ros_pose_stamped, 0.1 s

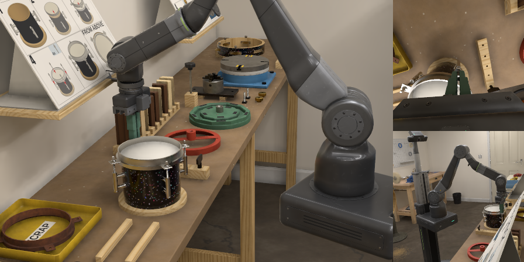R 578 198 993, 0 0 -100, 17 -99 0, 4. Base. Camera -594 1350 1618, 60 -72 -36, -78 -63 -3
pose: {position: {x: 0.5784, y: 0.1975, z: 0.9933}, orientation: {x: 0.996, y: 0.084, z: -0.001, w: 0.000}}
gripper: {position: 0.0043}
base: {forward: 0.0000, left: 0.0000, turn_left: 0.000}

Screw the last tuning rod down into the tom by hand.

pose: {position: {x: 0.5795, y: 0.1972, z: 0.9935}, orientation: {x: 0.989, y: -0.146, z: 0.001, w: 0.001}}
gripper: {position: 0.0003}
base: {forward: 0.0000, left: -0.0001, turn_left: 0.000}
